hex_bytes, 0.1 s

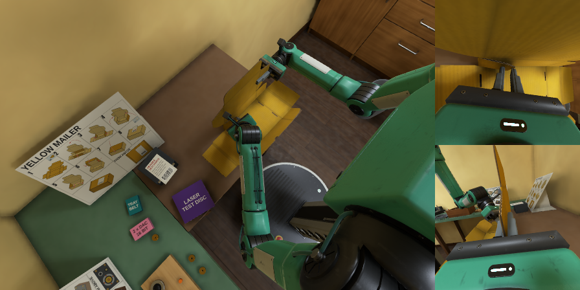R 123 729 502, -68 -13 -72, -73 0 68, 3. L 38 839 369, -16 78 61, 79 -26 55, 14. Base. Camera 1694, -5 95 30, 100 6 0

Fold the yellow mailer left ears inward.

800800800800800800FFF79B7D77AB6A57597ADDFE800800800
